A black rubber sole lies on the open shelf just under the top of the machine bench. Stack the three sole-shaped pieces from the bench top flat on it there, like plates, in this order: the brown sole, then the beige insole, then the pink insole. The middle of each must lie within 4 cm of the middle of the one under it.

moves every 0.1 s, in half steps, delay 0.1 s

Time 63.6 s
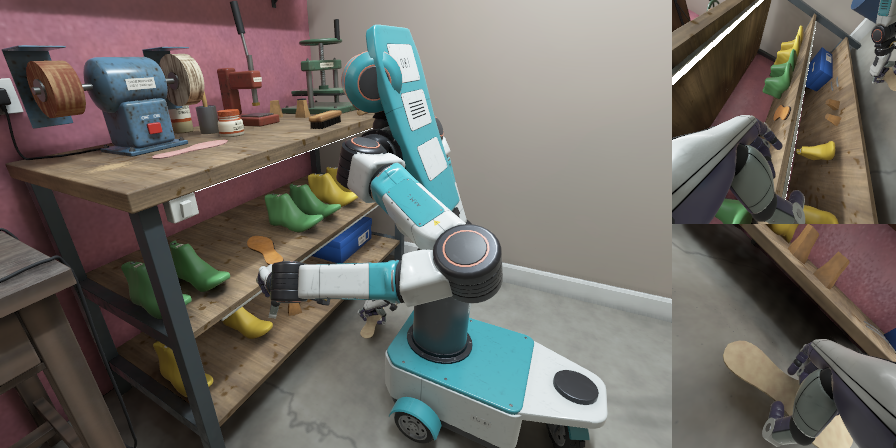C523 R522736543497600498405497531019t517520606i516578605m507532570r492528565l484531557e591626514 L453622431458588523505528404038t515491615i515413616m506464587r491469578l482467570e546568374

R515432493494468513500e579470565
R518416489496468511500
R520406484501470509500t500513495i501486495
R522402478505474504500t501508497i501493498
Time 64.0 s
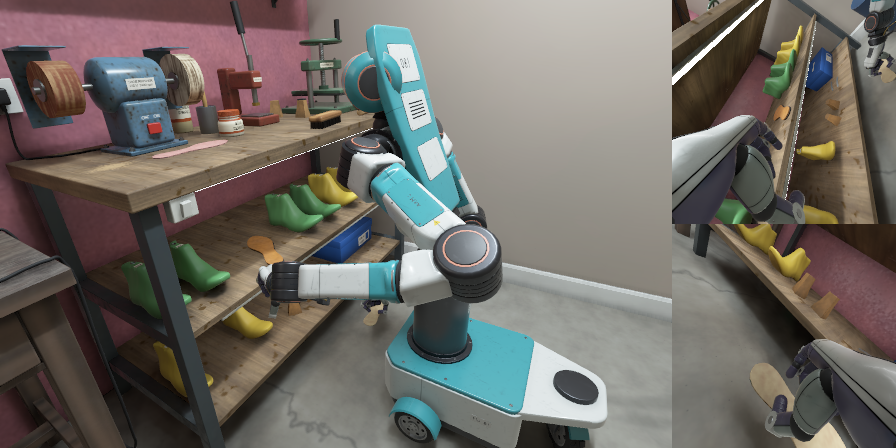C523 R525722542489599493401489509003t517531603i519566602m507532570r492528565l484531557e608620527 L453622432458588523505528404038t515491615i515413616m506464587r491469578l482467570e546568374

R520404473506474500500t500492502i499504504m500504516r499503513l499502514
R512440483504484499500t500494503i499502504
Rt499497503i499499503
Rt500502501i500497501
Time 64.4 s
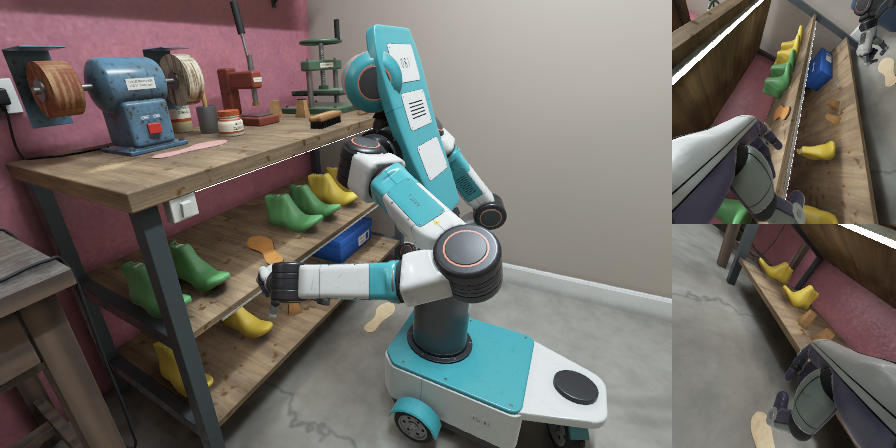C523 R529704537489599495401488491005t518530603i518565604m507534582r492530575l483532567e619611524 L453622431458588523505528404038t515491615i515413616m506464587r491469578l482467570e546568374

R500500500t500504500i501496500
Rt500505500i501496499l500500501
Rt500504500i501495499
Rt500503500i500495499
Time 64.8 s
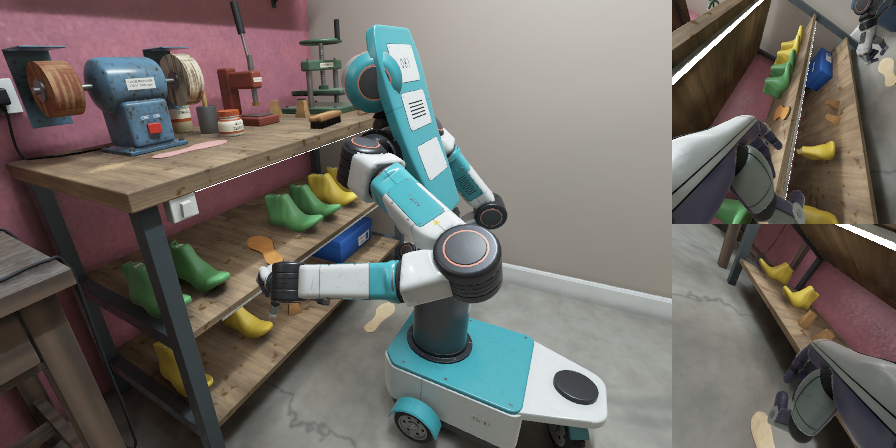C523 R529704537489599495401488491000t518534604i519560604m507536586r491532578l482532570e619611524 L453622432458588523505528404038t515491615i515413616m506464587r491469578l482467570e546568374

Rt500502500i500496499
Rt500503500i501496499
Rt500501500i500502501
R501520511500510500500t500496500i499508502
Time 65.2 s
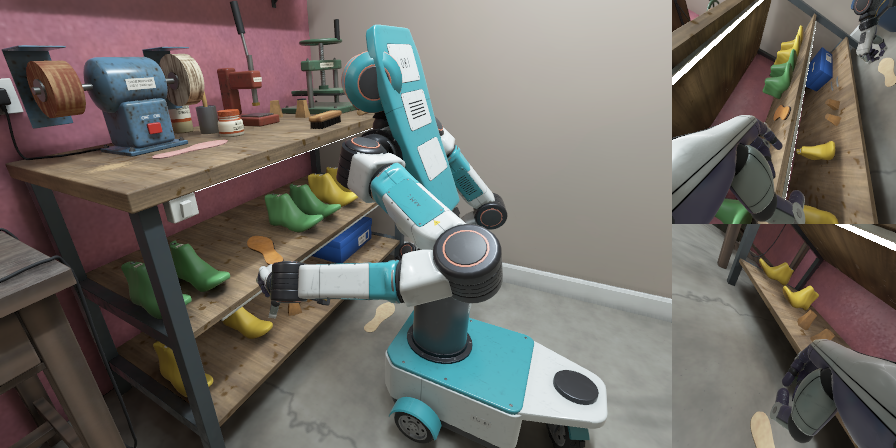C523 R529704537489599495401488491000t518537604i520555603m507536586r491532578l482532570e619611524 L453622432458588523505528404038t515491615i515413616m506464587r491469578l482467570e546568374

R502548526497526501500t500492501i498511502
R501564534497536501500t500490500i498511501
R500568536497538501500t499489500i498511500
R497566533497536501500t499490502i499511500
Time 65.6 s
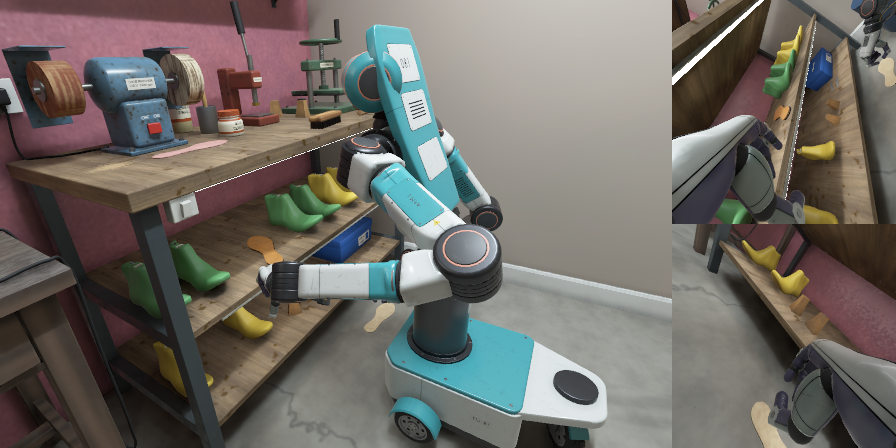C523 R529713542487599495401488508004t517531605i518565605m507536586r491532578l482532570e615614525 L453622432458588523505528404038t515491615i515413616m506464587r491469578l482467570e546568374

R500564532497534501500t499490502i499511500
R503566533498534499500t498489505i498511506
R509568541498536499500t498490505i498508507
R503566535497536501500
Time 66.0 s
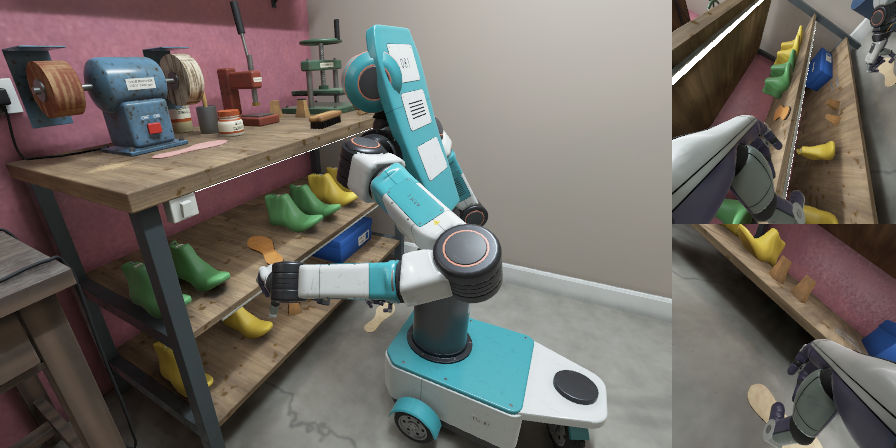C523 R529728549486599497407488535024t516518607i516579607m507536586r491532578l482532570e608619541 L453622432458588523505528404038t515491615i515413616m506464587r491469578l482467570e546568374

R501568534497538501500
R498552525497528501500t500499500
R500524513498512499500
hold
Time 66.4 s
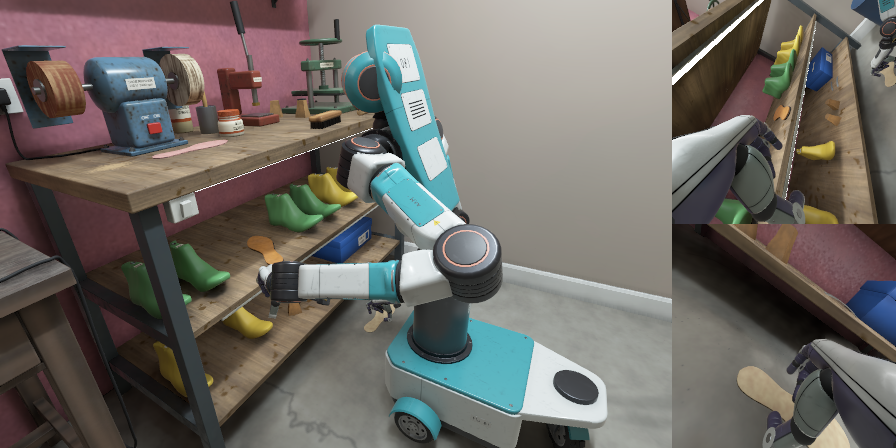C523 R529741557483599499419487557033t515511611i515584612m507536586r491532578l482532570e594625544 L453622432458588523505528404038t515491615i515413616m506464587r491469578l482467570e546568374

hold
hold
R492506504501500490500
R484514509502500482500
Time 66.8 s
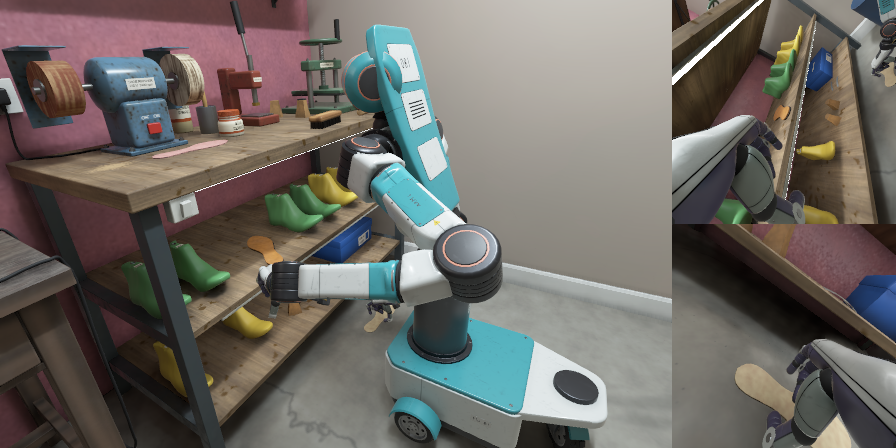C523 R529742557484599498420488558033t515512611i515584612m507536586r491532578l482532570e593626544 L453622432458588523505528404038t515491615i515413616m506464587r491469578l482467570e546568374

R487516508503500480500e475514457
R492518506503500480500e473512463
R496520501e470510481
R498522499e470508502
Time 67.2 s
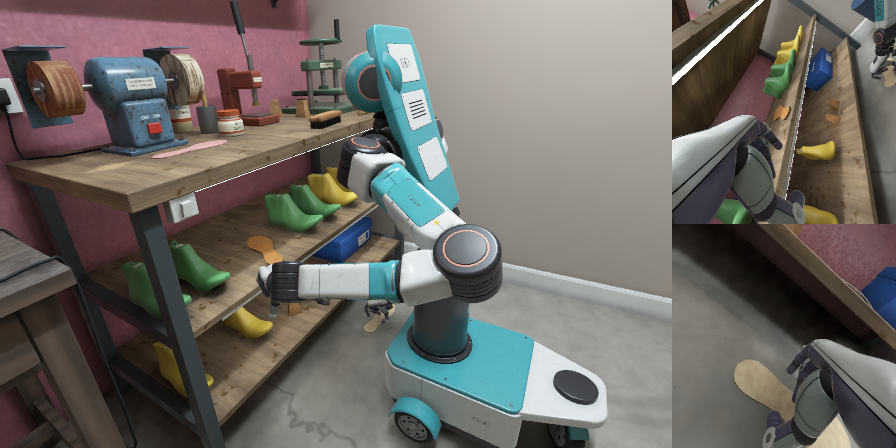C523 R527746559498600500419499558033t515511611i515584612m507536586r491532578l482532570e588628536 L453622431458588523505528404038t515491615i515413616m506464587r491469578l482467570e546568374

R502520501501500498500e474506514
R499516502t500502498i500498498e477506517
R500514500t501506496i501495493e480504514
R502516501e479504512
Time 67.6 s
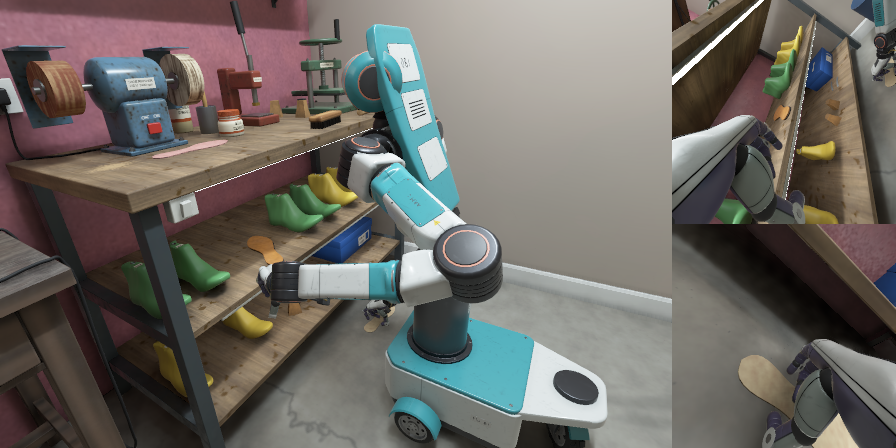C523 R527749559500600500419500558033t515511610i515583611m507536586r491532578l482532570e583629537 L453622431458588523505528404038t515491615i515413616m506464587r491469578l482467570e546568374

Rt501507497i501493496
Rt501505498i501494499
Rt501505498i501495500
hold
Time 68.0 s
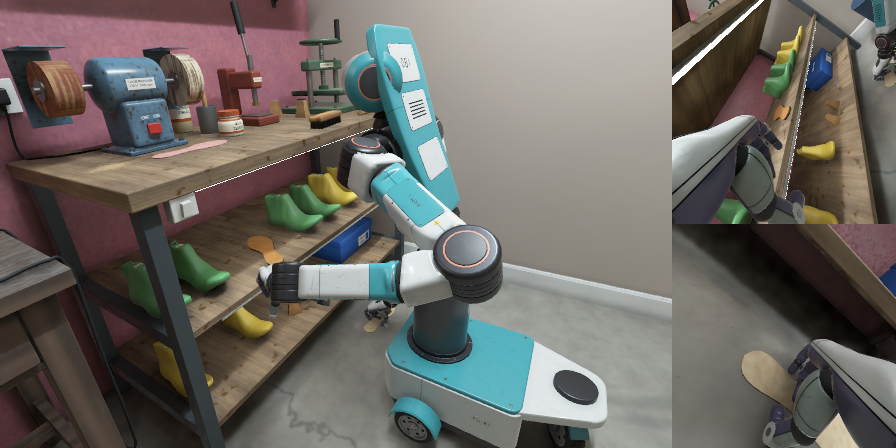C523 R528751558501600499419501558025t516518606i516579605m507536586r491532578l482532570e582630538 L453622431458588523505528404038t515491615i515413616m506464587r491469578l482467570e546568374

Rt501504499i500496501
Rt500502500i500499501
Rt500504500i500497500m500499498r500499497l501500498
R501502498t500505499i500496499m500498496r500499496l501499496
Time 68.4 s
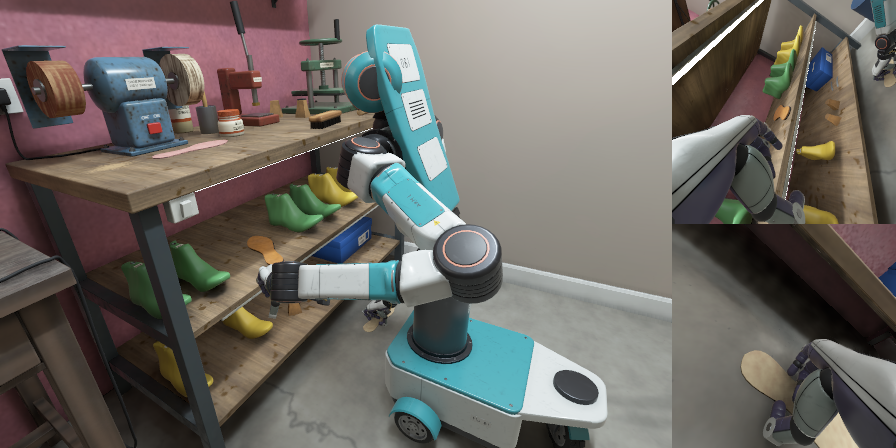C523 R527751559500600500419500559019t517521605i517575604m507536586r491532578l482532570e581630539 L453622431458588523505528404038t515491615i515413616m506464587r491469578l482467570e546568374

R501500498t501506498i501495499m500498496r500499496
R501498498t501507498i501494499m500498496r500499496l501499496
R499496496500498500500t501507498i501494499m500498496r500499496l501500496
R491496478500494500500t500508498i501492498m500499496r500499496l501500496
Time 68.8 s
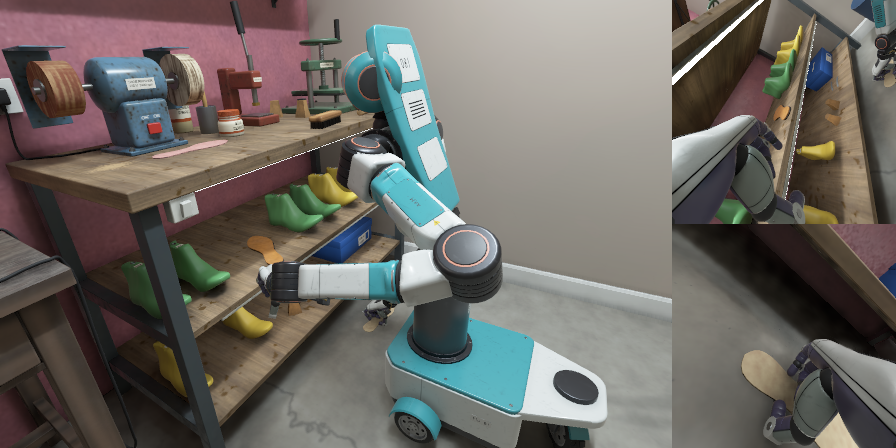C523 R527751559500600500419500558016t517522605i517574604m507534582r492530574l483531566e581630538 L453622432458588523505528404038t515491615i515413616m506464587r491469578l482467570e546568374

R483498458500488500500t500509497i501491497m500499496r500499496l501500496
R479498450500486500500m500499496r500499496l501500496
R479500450500488500500t501509497m500499496r500499496l501500496
R482500449500488500500m500499496r500499496
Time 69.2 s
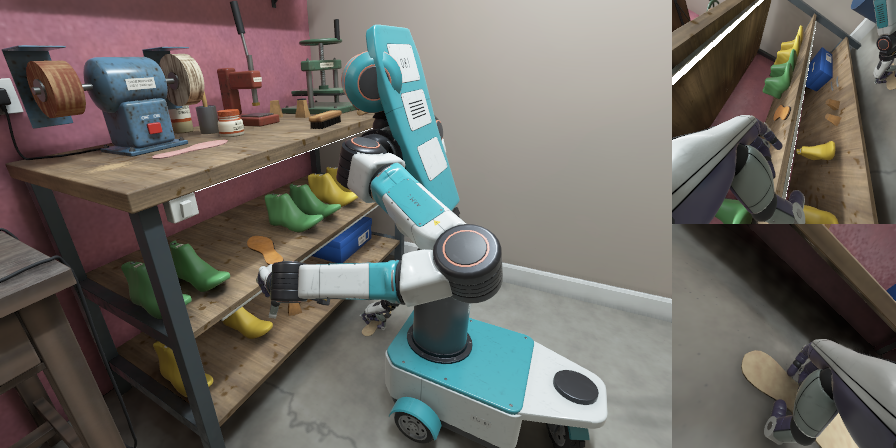C523 R524750551500600500415500552015t516523605i517574605m507532577r492529570l483531560e581630535 L453622432458588523505528404038t515491615i515413616m506464587r491469578l482467570e546568374

R480500449500486500500m500500497r500500496
R480498449500486500500
R479498450500486500500m500501498r500500497
R481500451500486500500
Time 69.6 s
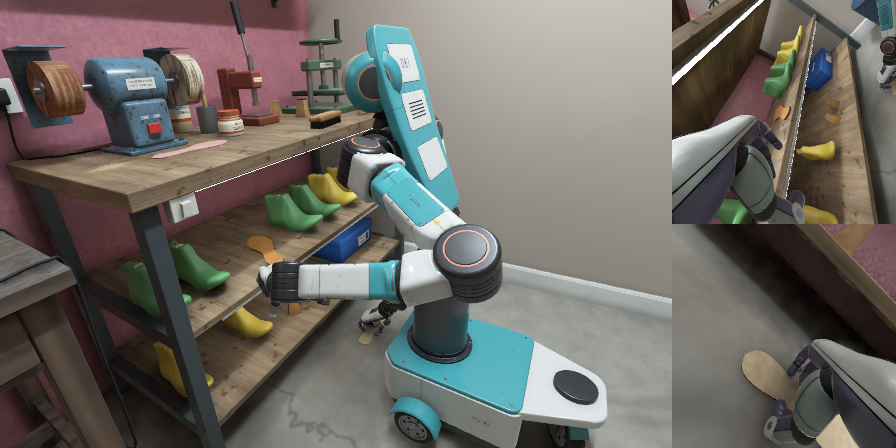C523 R519750540500600501410500544015t516523605i517575605m507532573r492529566l484531557e579631531 L453622432458588523505528404038t515491615i515413616m506464587r491469578l482467570e546568374

R481500451500488500500m500501498r500500497
R480500449498488499500
R482500454498488499500
R488498473499492502500
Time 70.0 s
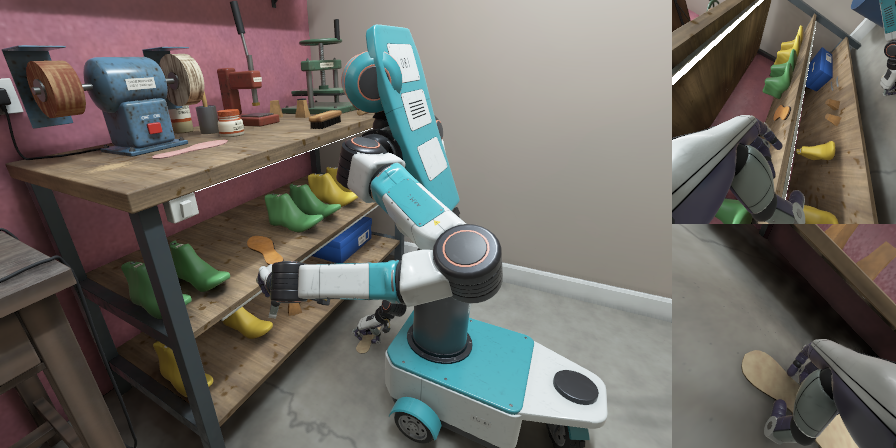C523 R515750529500600500406500534016t516523605i517575605m507533570r492528565l484531557e576631526 L453622431458588523505528404038t515491615i515413616m506464587r491469578l482467570e546568374

R497498490
R500500500
hold
hold
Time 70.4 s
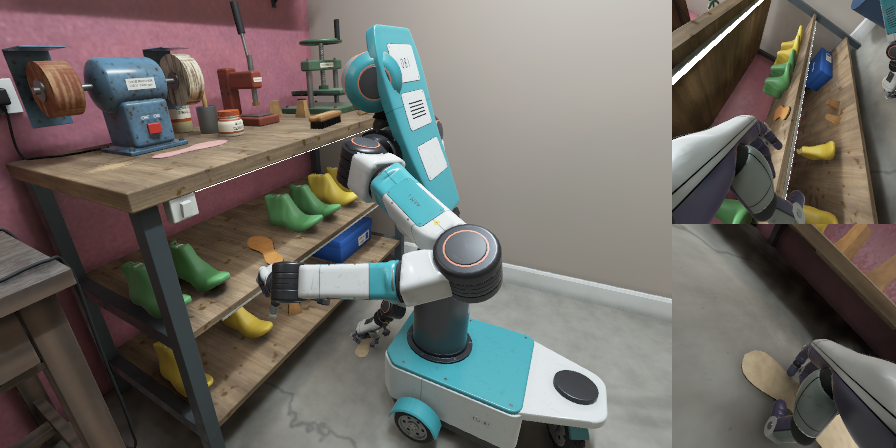C523 R514750525500600500405500531016t516523605i517575605m507533570r492528565l484531557e575631526 L453622431458588523505528404038t515491615i515413616m506464587r491469578l482467570e546568374

R500498500t502510497i502488496
Rt502514496i503484494
R500496500t502515495i503484493
R500492500t502516495i503484493
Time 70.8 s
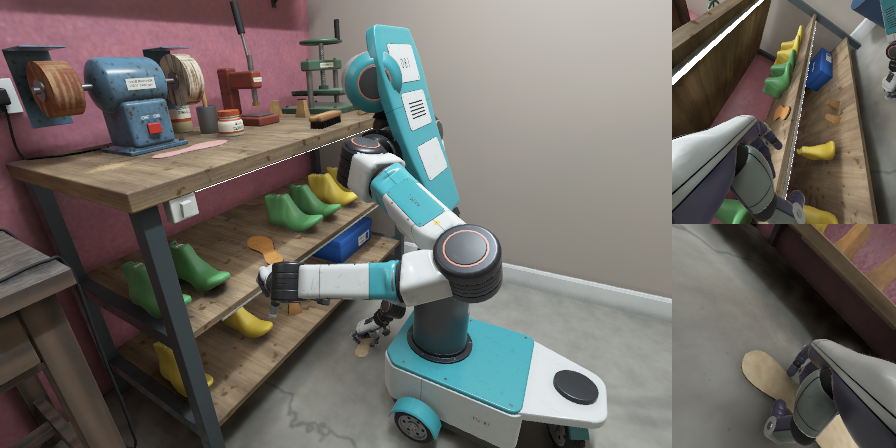C523 R514750525500600500405500531016t517523605i517574605m507533570r492528565l484531557e575631526 L453622431458588523505528404038t515491615i515413616m506464587r491469578l482467570e546568374

R500488500t502516494
R501486498
R499484497e518494479
R500482500e517494474
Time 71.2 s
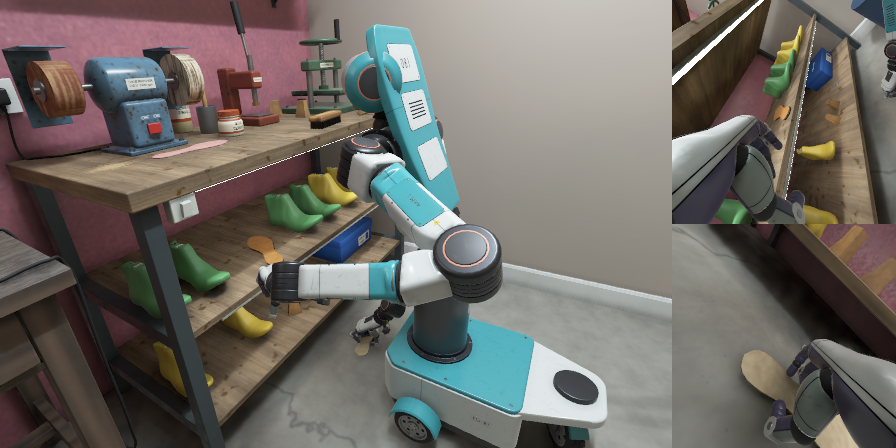C523 R513748525500600500405500531016t517523605i517574605m507533570r492528565l484531557e578630523 L453622432458588523505528404038t515491615i515413616m506464587r491469578l482467570e546568374

R499482502e516494472
R500484500e514494473
R500490500e508496484
Re502498494
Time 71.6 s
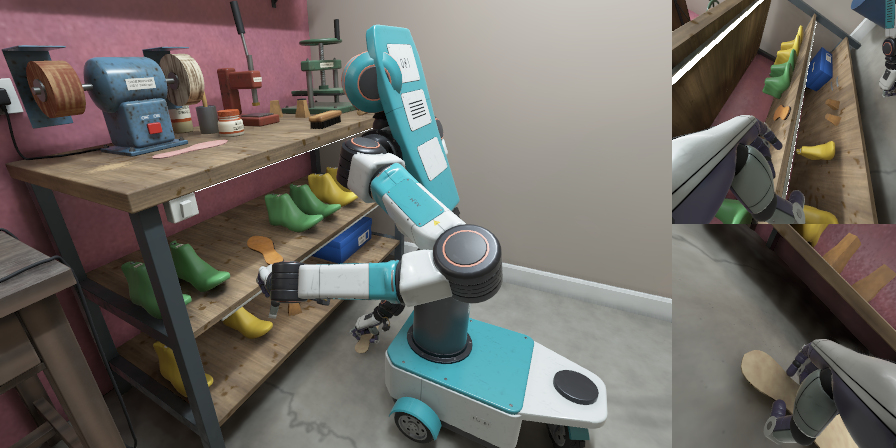C523 R513745525500600500405500531016t517523605i517574605m507533570r492528565l484531557e582629517 L453622432458588523505528404038t515491615i515413616m506464587r491469578l482467570e546568374

hold
hold
hold
hold
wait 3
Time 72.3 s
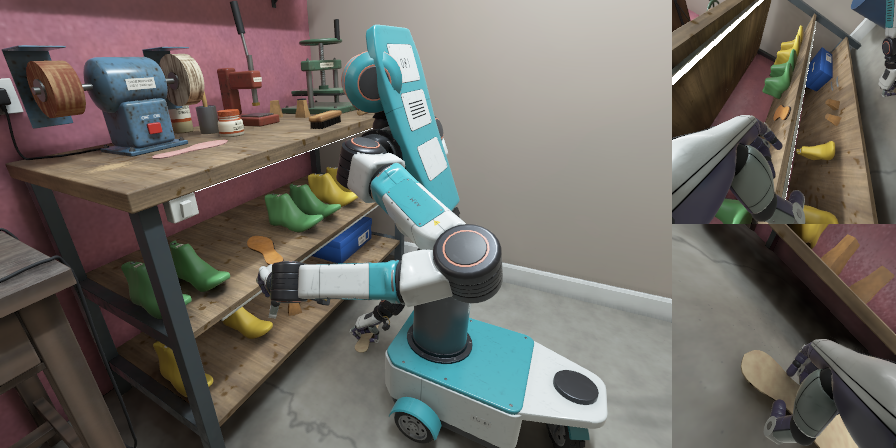C523 R513744525500600500405500531016t517523605i517574605m507533570r492528565l484531557e582629516 L453622432458588523505528404038t515491615i515413616m506464587r491469578l482467570e546568374

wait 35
R502498501500496500500e503500510
R501498503499494502500e508502520
R500496506499492504500e512502527
R502494507497490503500e514500532
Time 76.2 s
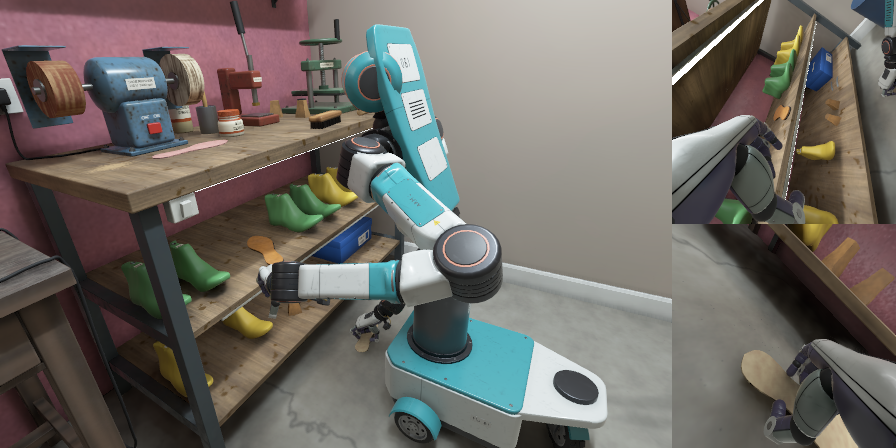C523 R514744526499600500404499529016t517523605i517574605m507533570r492528565l484531557e583629518 L453622431458588523505528404038t515491615i515413616m506464587r491469578l482467570e546568374

R505488510496486505500
R506486513495484507500t503516495e524498553
R508482513493482508500e528496571
R510476514493480508500e528490584
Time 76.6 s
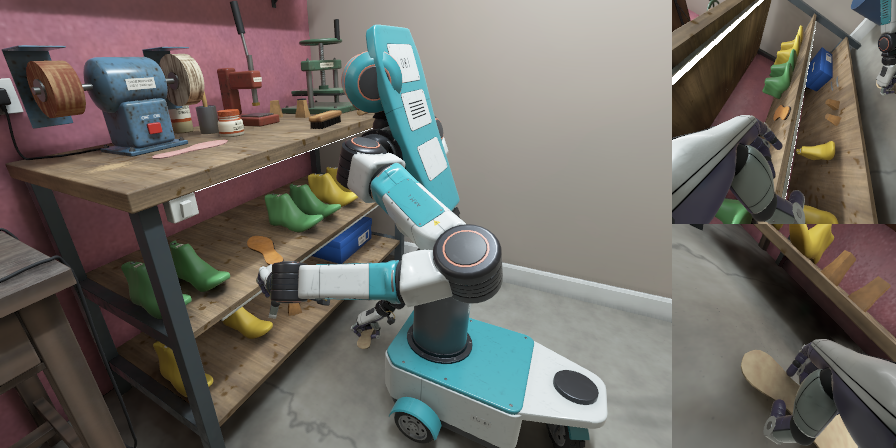C523 R515742528495600496402496518016t517523605i517574605m507533570r492528565l484531557e587629527 L453622431458588523505528404038t515491615i515413616m506464587r491469578l482467570e546568374

R516470510494480506500e528484586
R519464511492480506500e528478584
R525458508492480506500
R526452505492480504500
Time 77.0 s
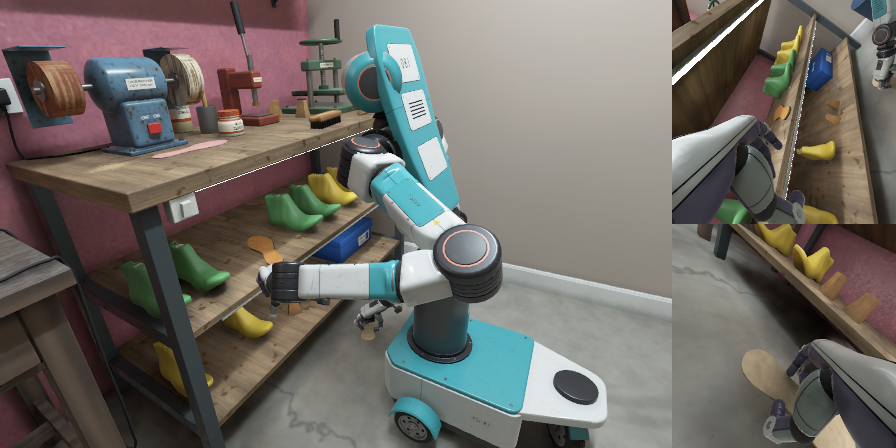C523 R518735530491599490400492503016t517523606i517574605m507533570r492528565l484531557e593626545 L453622432458588523505528404038t515491615i515413616m506464587r491469578l482467570e546568374

R527444501492480504500t502514495i502485493m500500499
R528440499493480502500t502516494i502483492
R528440497495482502500
R529440495497484501500
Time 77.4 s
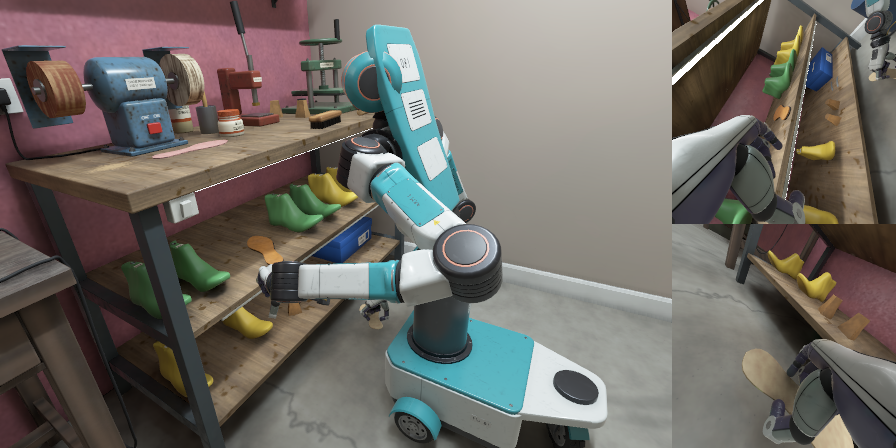C523 R525723530491598484401489488016t518523606i517574605m507533570r492528565l484531557e603619554 L453622432458588523505528404038t515491615i515413616m506464587r491469578l482467570e546568374

R525440494498486499500
R523440489498486499500
R521442488500486500500
R520440484501484498500
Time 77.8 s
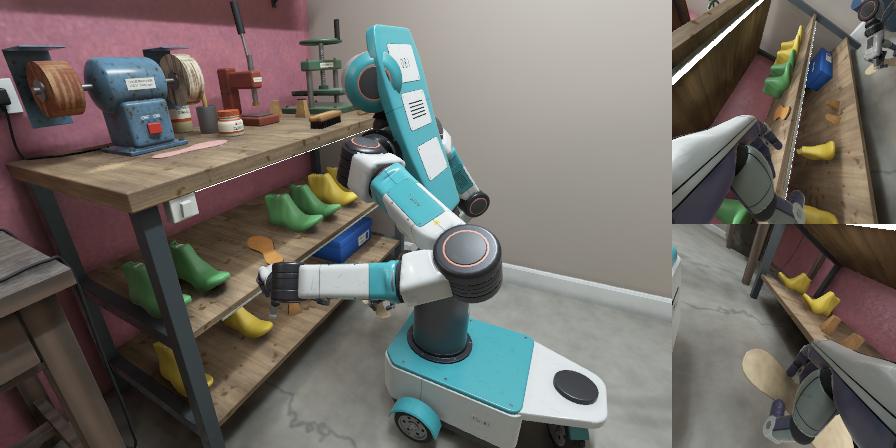C523 R530711529493598482403489478016t518523606i517574605m507533570r492528565l484531557e614612553 L453622431458588523505528404038t515491615i515413616m506464587r491469578l482467570e546568374

R516440478503484499500t501514495i503486493e536474483
R512440477503484499500t501515495i503484493e532476479
R508442475505484498500t501516494e526480479
R505446474505486498500t501515495i502485494e522484480
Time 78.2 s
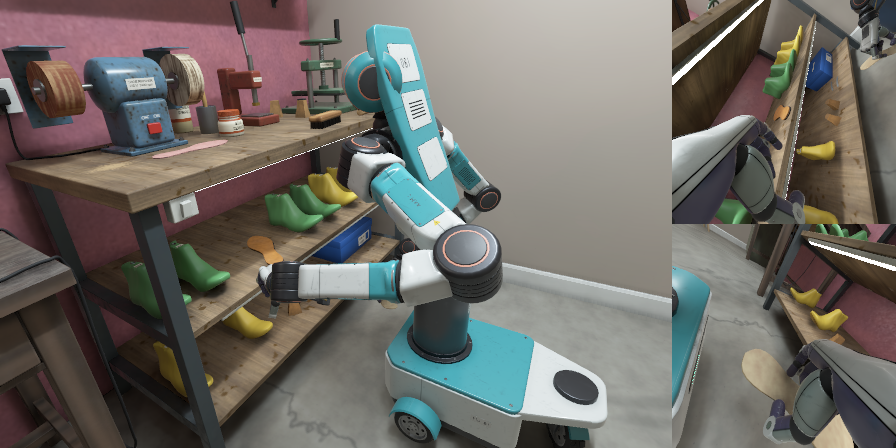C523 R534696524497599483407491465016t517522606i517574605m507533570r492528565l484531557e622606550 L453622432458588523505528404038t515491615i515413616m506464587r491469578l482467570e546568374

R502458475504488499500t501510497i502490496l500500499
R498468482504492499500t501507498i501492497
R496480486503494499500l500500501
R497488490503494499500
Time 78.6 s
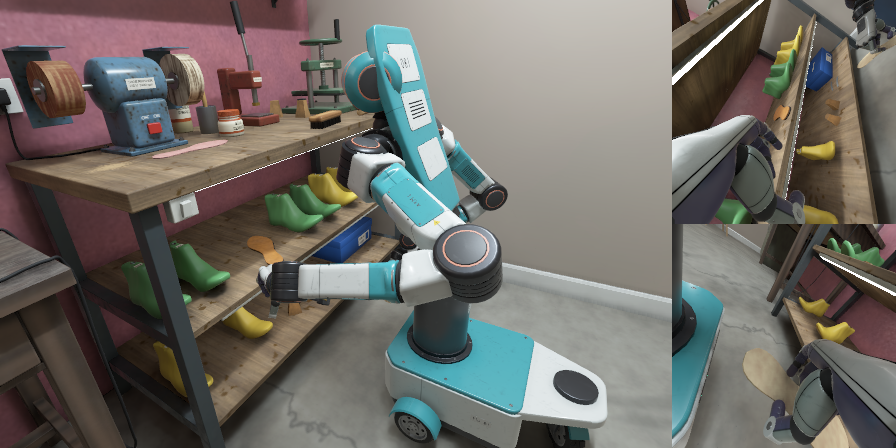C523 R534688520499599486409493458016t517522606i517574605m507533570r492528564l483531556e626603545 L453622432458588523505528404038t515491615i515413616m506464587r491469578l482467570e546568374

hold
hold
hold
R500496500 L500496500
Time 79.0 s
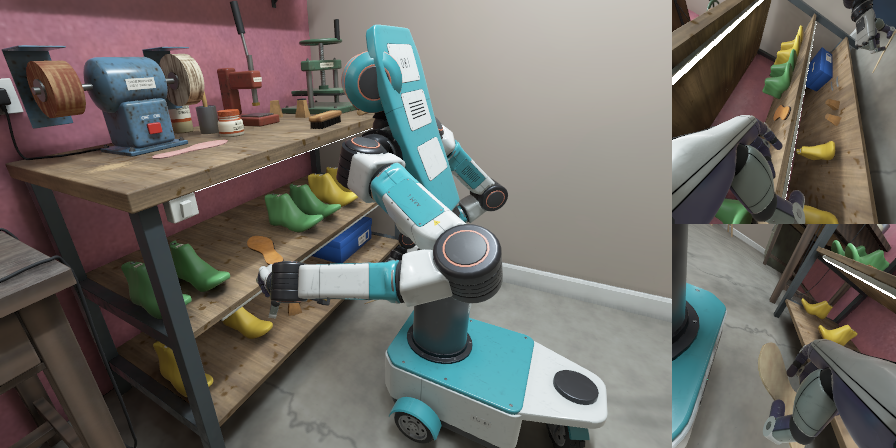C523 R534687518500599488411494456016t517522606i517573604m507533570r492528564l483531556e626603545 L453622432458588523505528404038t515491615i515413616m506464587r491469578l482467570e546568374

R498488499e499490515 L500488500e509518510
R497478501e498480525 L500478500e514528515
R497468501501500503500e498470525 L500468500501500503500e513516513
R499460502e499464521 L500458500e508502507
